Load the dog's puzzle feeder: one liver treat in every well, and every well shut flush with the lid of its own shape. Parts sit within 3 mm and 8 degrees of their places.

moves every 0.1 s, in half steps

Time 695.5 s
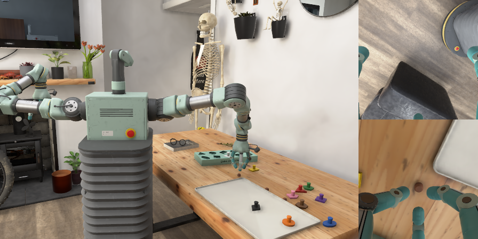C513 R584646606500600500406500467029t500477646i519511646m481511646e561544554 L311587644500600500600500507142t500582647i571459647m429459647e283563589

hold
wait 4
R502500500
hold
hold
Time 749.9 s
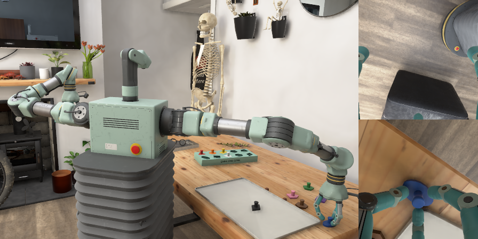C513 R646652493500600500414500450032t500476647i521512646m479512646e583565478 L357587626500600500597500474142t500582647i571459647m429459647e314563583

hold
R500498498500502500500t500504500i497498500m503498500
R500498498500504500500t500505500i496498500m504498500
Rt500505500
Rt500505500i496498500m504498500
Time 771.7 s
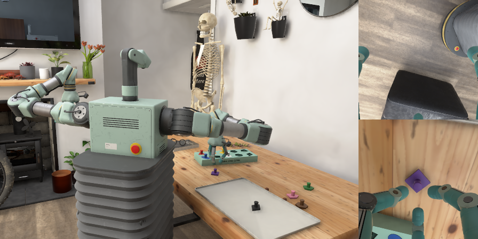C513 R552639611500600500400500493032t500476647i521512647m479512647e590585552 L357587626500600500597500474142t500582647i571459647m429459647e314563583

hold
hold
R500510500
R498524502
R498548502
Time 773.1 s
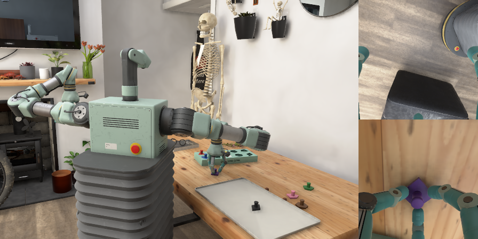C513 R551652612500600500400500493031t500476647i520512647m480511647e589592552 L357587626500600500597500474142t500582647i571459647m429459647e314563583

Rt500505500i496498500m504498500
Rt500505500i496497500m505498500
Rt500505500i496497500m504498500
R500496498t500505500i496497500m504497500
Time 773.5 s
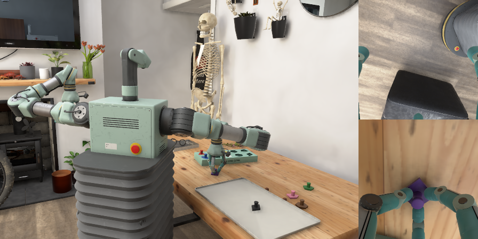C513 R552652612500600500400500491018t500483647i515509647m485509647e589592552 L357587626500600500597500474142t500582647i571459647m429459647e314563583

R500486498500502500500t500505500i495498500m505497500
R500470500t500505500i495498500
R501446508t500501500i497499500m501500500
R503424520500496500500t500511494i486492491m515492491
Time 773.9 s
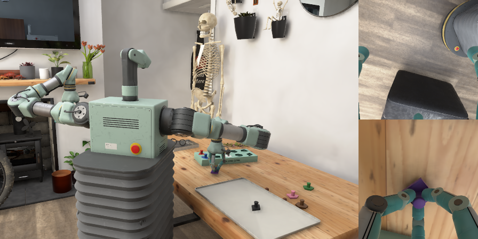C513 R552648612500600500400500492012t500487647i512507648m487508648e589590552 L357587626500600500597500474142t500582647i571459647m429459647e314563583

R508418545500492500500t500521487i473484479m528484479
R512426571500488500500t500528480i466480468m535479468
R518448594500488500500i467481470
R520466606500488500500m534480469
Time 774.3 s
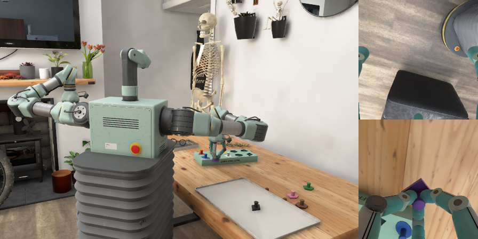C513 R554636623500600500401500486008t500489645i510506646m489507646e587583562 L357587626500600500597500474142t500582647i571459647m429459647e314563583

R521482612500488500500t500526482i468481471
R521492612502488500500
R520500606502488498500
R519504596502490498500
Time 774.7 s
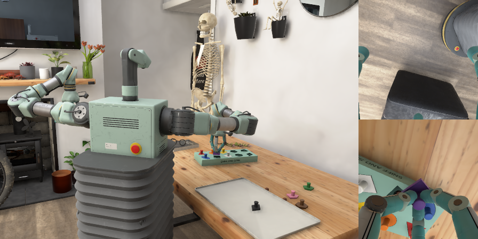C513 R557634641499600499402499480008t500489645i510506646m489507646e580580576 L357587626500600500597500474142t500582647i571459647m429459647e314563583

R515506573
R510508547502496500500
R506506521
hold
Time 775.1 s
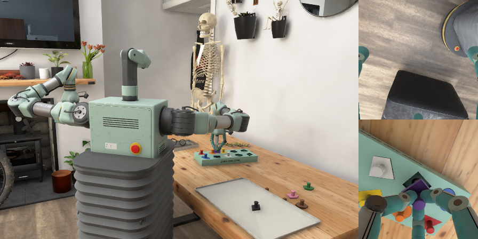C513 R560635654500600499403500476008t500489645i510506646m489507646e573579585 L357587626500600500597500474142t500582647i571459647m429459647e314563583

hold
hold
hold
R501514496500496500500
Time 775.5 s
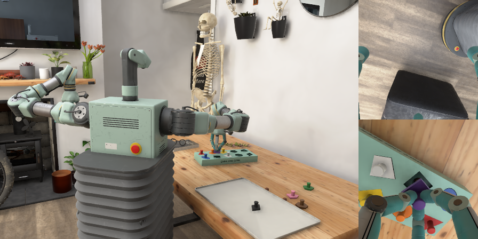C513 R560636654500600500403500475008t500489645i510506646m489507646e573579585 L357587626500600500597500474142t500582647i571459647m429459647e314563583

R501528496500492500500
R501538496500492500500
R502536498502494500500
R502528498
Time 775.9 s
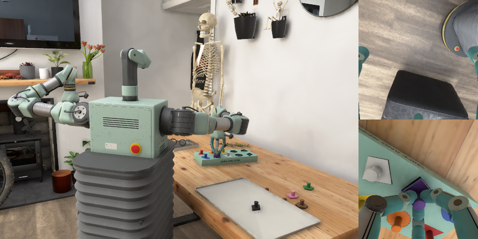C513 R560642654500600500404500471008t500489645i510506646m489507646e573583584 L357587626500600500597500474142t500582647i571459647m429459647e314563583

R502520498
hold
R500504498
hold
hold
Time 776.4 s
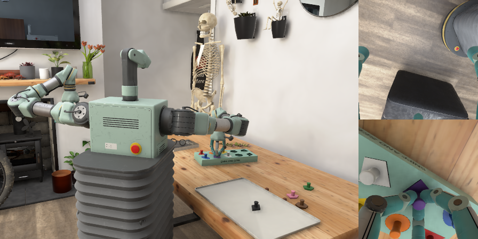C513 R560644654500600500404500471008t500489645i510506646m489507646e573584584 L357587626500600500597500474142t500582647i571459647m429459647e314563583

Rt500514492i482490488m520488487
R502502498t500501500i499500500m501500500
R502500498t500499500i501501500m499501500
Rt500498500i502501500m498501500
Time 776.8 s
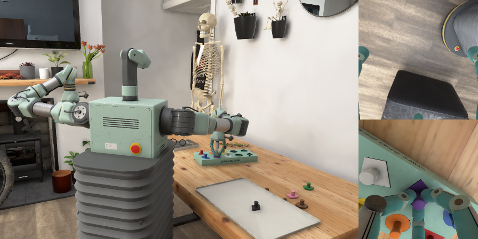C513 R560644654500600501404500471011t500487646i512507646m487508647e573584584 L357587626500600500597500474142t500582647i571459647m429459647e314563583

Rt500497499i502501499m497501499
Rt500492500i507504500m493504500
Rt500490500i508505500m492504500
R499494496500500500500t500492501m494503501
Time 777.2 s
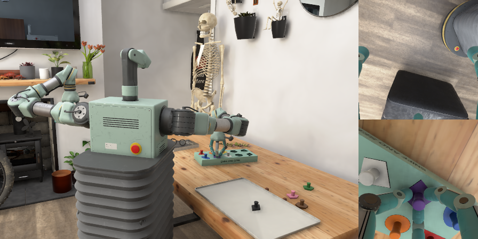C513 R560645654500600500404500471025t500480646i517510646m482511646e573584584 L357587626500600500597500474142t500582647i571459647m429459647e314563583

R499482496i503502501
R501464494
R505442481
R507432460
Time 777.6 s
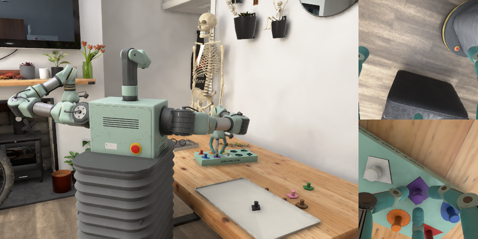C513 R560640653500600500404500471032t500476646i521512647m479512647e574582583 L357587626500600500597500474142t500582647i571459647m429459647e314563583

R515444424
R520468391
R524486370
R525494364
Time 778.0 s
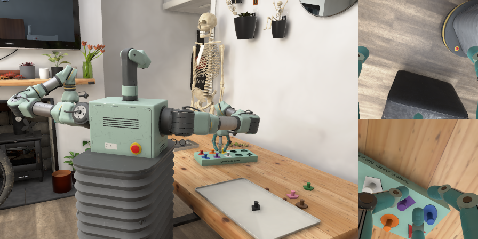C513 R562633640501600501404501471032t500476646i521512647m479512647e584578569 L357587626500600500597500474142t500582647i571459647m429459647e314563583

R525498364
R525498366
R523498366
R523498366
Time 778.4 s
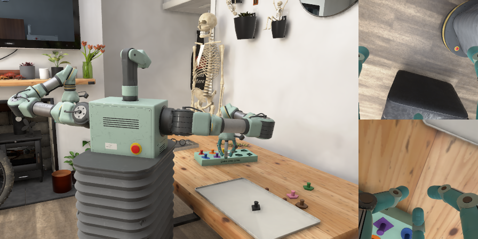C513 R567632613500600501404501471032t500476646i521512647m479512647e593578547 L357587626500600500597500474142t500582647i571459647m429459647e314563583

R523500364
R523498364
R523498366
R523498366
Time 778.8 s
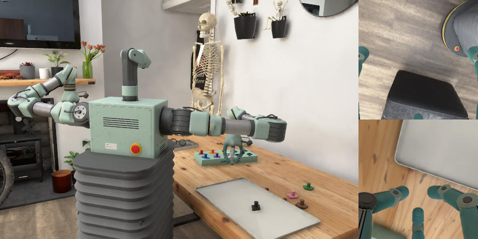C513 R571632589500600501404501471032t500476646i521512647m479512647e596574523 L357587626500600500597500474142t500582647i571459647m429459647e314563583

R523498366
R523498366
R523498366
R523498366
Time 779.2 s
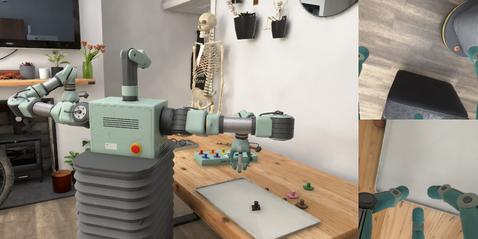C513 R574633569500600501404500471032t500476646i521512647m479512647e592564498 L357587626500600500597500474142t500582647i571459647m429459647e314563583

R523498366
R523498364e427444371
R523502364e418452378
R522508368e416460389
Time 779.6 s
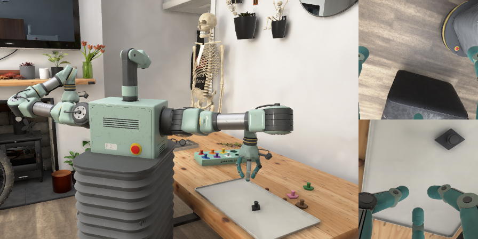C513 R579633542500600501404500471032t500476646i521512647m479512647e580554474 L357587626500600500597500474142t500582647i571459647m429459647e314563583

R521520375e419464408
R519530387e428474425
R514538418
R508534452
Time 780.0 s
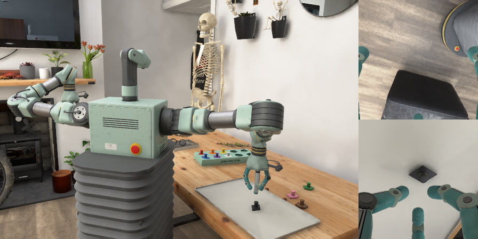C513 R582638522500600501404500471032t500476646i521512647m479512647e567549460 L357587625500600500597500474142t500582647i571459647m429459647e314563583

R503524481
hold
R502502498
R500498498
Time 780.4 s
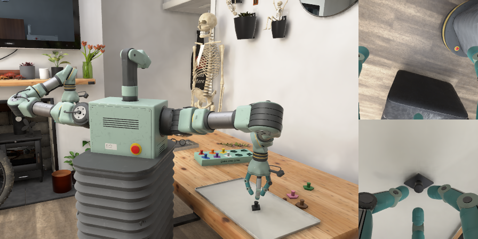C513 R583641520500600500404500471032t500476646i521512647m479512647e566550460 L357587626500600500597500474142t500582647i571459647m429459647e314563583

hold
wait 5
R498508498
R498520498
R498538498
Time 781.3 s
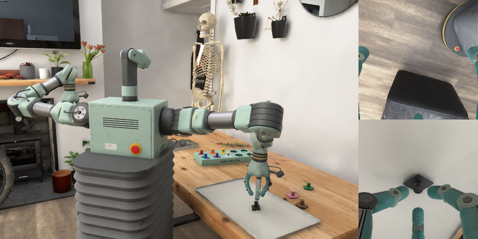C513 R582642520500600500404500471032t500476646i521512647m479512647e567550460 L357587626500600500597500474142t500582647i571459647m429459647e314563583

R500550498
R500546498
R500534498
R500516498
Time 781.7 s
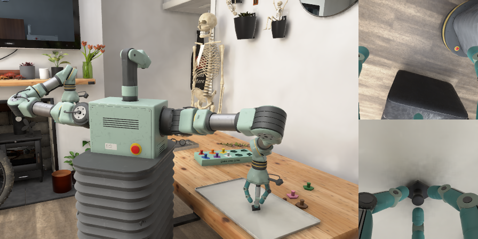C513 R582650520500600500404500471032t500476646i521512647m479512647e570554462 L357587626500600500597500474142t500582647i571459647m429459647e314563583

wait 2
R500498498
hold
Rt500504500i496498500m505498500
R500498498500502500500t500505500i495497500m505497500
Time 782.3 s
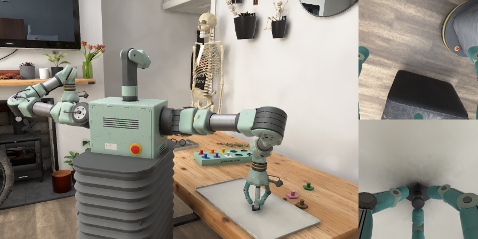C513 R582651520500600500404500471030t500477646i520512647m480512647e570554462 L357587626500600500597500474142t500582647i571459647m429459647e314563583

R500498498500504500500m505497500
Rt500505500i495497499m505497499
Rt500505500i495497499m505497499
Rt500505500i495497500m505497500
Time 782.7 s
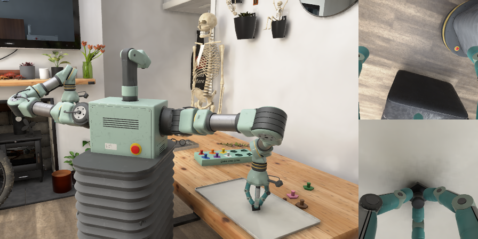C513 R582651520500600500404500473017t500483647i514508646m486508647e570554462 L357587626500600500597500474142t500582647i571459647m429459647e314563583

R500496498t500505500m504498500
R500484498500498500500t500503500i496498500m502499500
R500470498t500510495i487492492m513492492
R500446498500510500500t500520487i474485480m526485480e479484481
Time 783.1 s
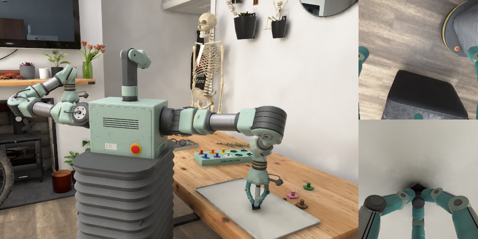C513 R582649520500600500404500472011t500486647i511507647m488507647e569553462 L357587626500600500597500474142t500582647i571459647m429459647e314563583

R500428498500524500500t500528480i466480468m535480468
R498414498500536500500i468481470m534481470
R498412498500542500500t500526482
R500412498500544500500
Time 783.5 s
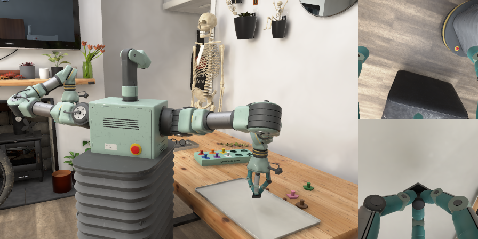C513 R582636520500600500400500490008t500488645i510506645m489506646e564549458 L357587626500600500597500474142t500582647i571459647m429459647e314563583

R500416500500542500500
R500430498500534500500
R500448498500524500500
R500470498
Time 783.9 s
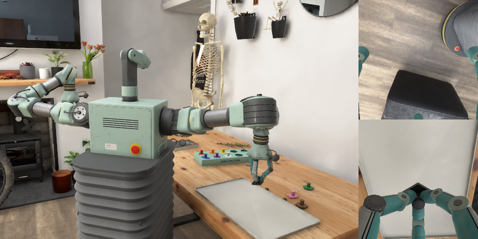C513 R582623520501600500401501512008t500488645i510506645m489506646e560544456 L357587626500600500597500474142t500582647i571459647m429459647e314563583

hold
hold
hold
B501500501
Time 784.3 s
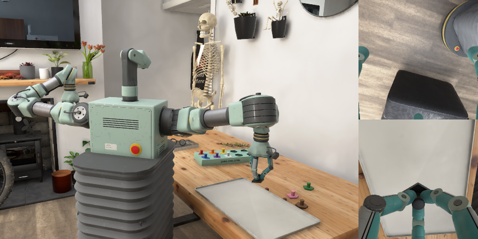C513 R582621520500600500401500514008t500488645i510506645m489506646e560544456 L357587626500600500597500474142t500582647i571459647m429459647e314563583

R500498498 B507504505
B519512514
B533521524
B543527532
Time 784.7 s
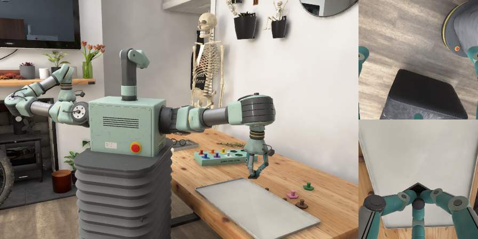C513 R580622535500600501400500510008t500488645i510506645m489506646e560544468 L350586630500600501598501479142t500582647i571459647m429459647e310563586

R495494515498500500500 B549531537
B550532538
B545529534
B536523528
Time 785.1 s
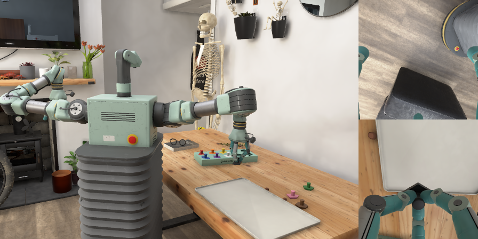C513 R570621573500600499400500499008t500488645i510507645m489506646e559544502 L332588644500600499599500489142t500582647i571459647m429459647e297563593

B525516519
hold
hold
hold
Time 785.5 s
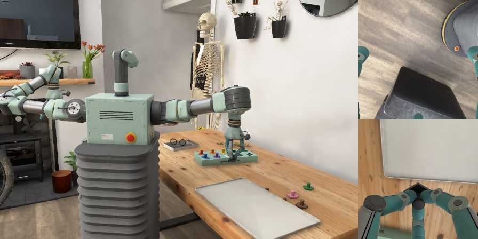C513 R568621579500600500400500497008t500488645i510507645m489506646e556544512 L328587644500600500600500491142t500582647i571459647m429459647e293563595

hold
hold
hold
hold
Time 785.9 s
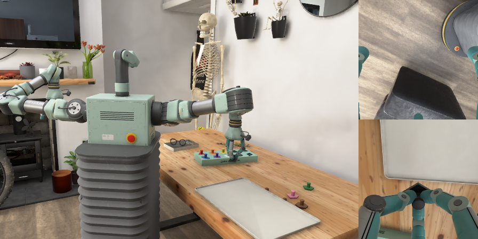C513 R568621579500600500400500497008t500488645i510507645m489506646e557544513 L328587645500600500600500491142t500582647i571459647m429459647e293563595

hold
hold
R508500509
R515502528
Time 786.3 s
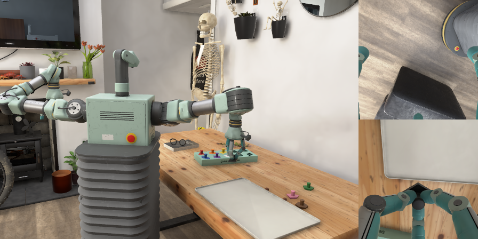C513 R568621579500600500400500497008t500488645i510507645m489506646e557544513 L328587644500600500600500491142t500582647i571459647m429459647e293563595

R529504560500494500500
R541508584500486500500
R551510605500476500500
R556512614500472500500e567530608
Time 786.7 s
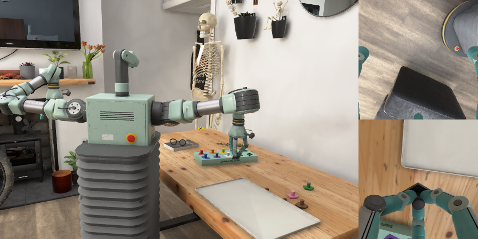C513 R576623595500600500401499488008t500488645i510507645m489506646e567546525 L328587645500600500600500491142t500582647i571459647m429459647e293563595

R559512618502470500500e562540611
R557512618502470500500e554546610
R557512616502468498500e546548612
R557512616502468498500t500525483i469479470m533481470e539554617
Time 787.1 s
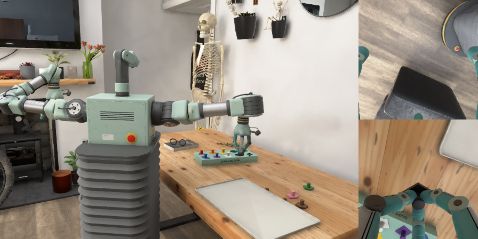C513 R586625614499600500404499472008t500488645i510507645m489506646e578554545 L328587645500600500600500491142t500582647i571459647m429459647e293563595

R557512616502468498500e530564617
R557514616500470500500
R557516616500470500500
R557518616502470498500
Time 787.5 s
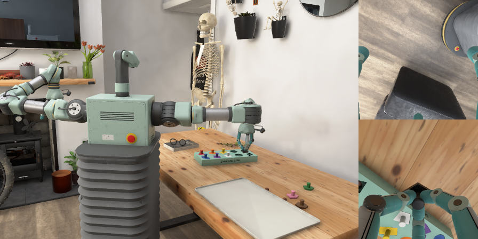C513 R597629637499600499412499452008t500488645i510506645m490506645e582566566 L328587645500600500600500491142t500582647i571459647m429459647e293563595

R557520616502468498500
R557520616502468498500
R554522612500470498500
R548522603500474498500
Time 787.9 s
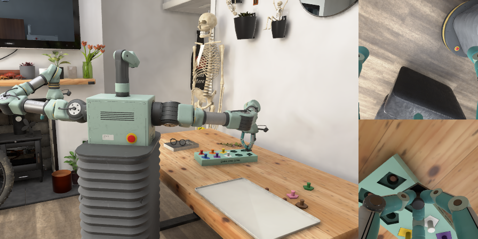C513 R606633655498600500422499438008t500488645i510506645m490506645e580579591 L328587645500600500600500491142t500582647i571459647m429459647e293563595

R536518579501482496500
R525510552
R515504526
hold
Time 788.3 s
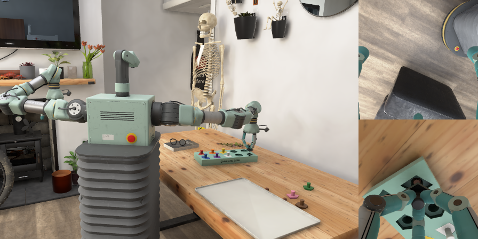C513 R612636667499600500427500432008t500488645i510506645m490506645e574580608 L328587645500600500600500491142t500582647i571459647m429459647e293563595

R502496500500500498500
hold
R500496498
hold
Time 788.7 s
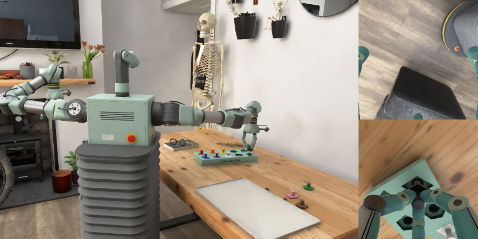C513 R612636667500600500427500432008t500488645i510506645m490506645e574580608 L328587645500600500600500491142t500582647i571459647m429459647e293563595

R500500498
R500512498502498500500
R500526498502496500500
R500536498
R500534498500498500500
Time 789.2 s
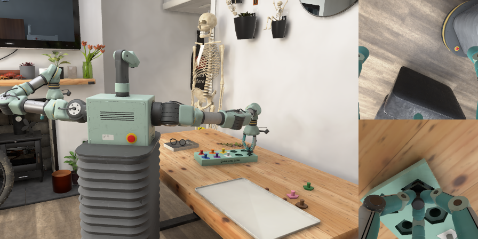C513 R612640667500600500428500430008t500488645i510506645m490506645e573582608 L328587645500600500600500491142t500582647i571459647m429459647e293563595

R500528498
R498518498
R498512498m532480471
R500512498
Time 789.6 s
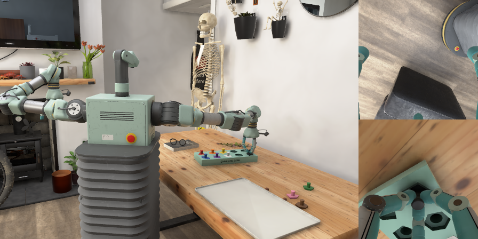C513 R612643667500600500428500430008t500488645i509506645m490506645e573584609 L328587645500600500600500491142t500582647i571459647m429459647e293563595

hold
hold
hold
R501496496
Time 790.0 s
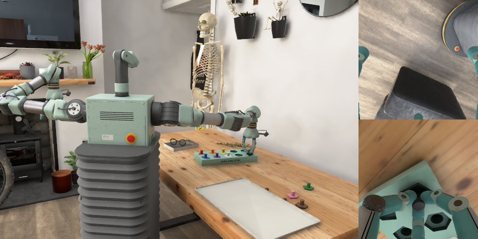C513 R612643668500600501428501430008t500488645i509507645m489506646e573584609 L328587645500600500600500491142t500582647i571459647m429459647e293563595

R501486496t499524485i470478471
R501476496
R499470496
R497474496t499526483
